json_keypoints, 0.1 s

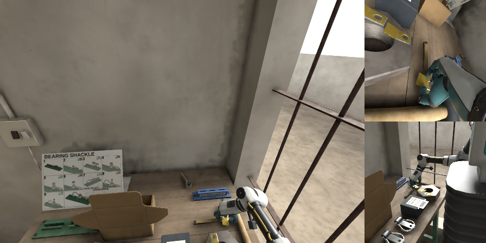R 422 -346 7, 0 -1 -100, 53 85 -1, 16, tips 17 24 106, 17 66 107, 6 43 71, -9 40 63, -21 39 57. Base. Camera 78 -30 789, 85 -24 -47, -27 -96 0
{"arm": {"points": [422.5, -345.1, 127.4, 412.5, -360.9, 7.5, 431.6, -330.7, 7.3], "thumb": [16.5, 24.2, 106.4], "index": [17.4, 66.3, 107.0], "middle": [6.4, 43.4, 71.2], "ring": [-9.4, 40.3, 63.4], "little": [-21.0, 39.0, 57.0]}, "base": [0.0, 0.0, 0.000]}

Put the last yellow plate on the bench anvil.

{"arm": {"points": [422.5, -345.2, 126.4, 416.5, -354.6, 6.5, 427.4, -337.3, 6.4], "thumb": [17.5, 27.8, 105.1], "index": [17.8, 63.6, 106.2], "middle": [6.4, 43.5, 69.0], "ring": [-9.9, 40.3, 61.1], "little": [-20.3, 39.5, 55.7]}, "base": [-0.1, 0.1, 0.000]}
